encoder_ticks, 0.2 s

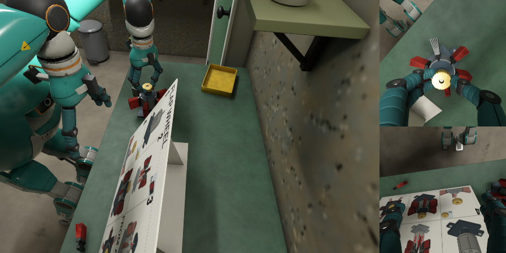R joints 152 74 -83 109 127 -102 -19, 411 -157 219, 0 0 -100, 0 100 0, 126, tips 0 -75 146, 12 74 147, -12 74 147. L joints 151 65 -100 108 -60 83 118, 460 112 119, 1 0 -100, 65 76 0, 23, tips 0 20 145, 12 -20 146, -12 -21 146. Torso joints 344. Base. Camera 644 -435 591, -4 64 -77, 99 13 6
3782,2890,1106,3285,3491,890,1830,126,0,-75,146,12,74,147,-12,74,147,3771,2789,911,3281,1368,2988,3390,23,0,20,145,12,-20,146,-12,-21,146,344,0,0,2048

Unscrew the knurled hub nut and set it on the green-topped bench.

3781,2891,1106,3286,3491,891,1830,126,0,-75,146,12,74,147,-12,74,147,3804,2782,869,3282,1385,2968,3681,9,0,13,143,12,-15,145,-12,-15,145,345,0,0,2048
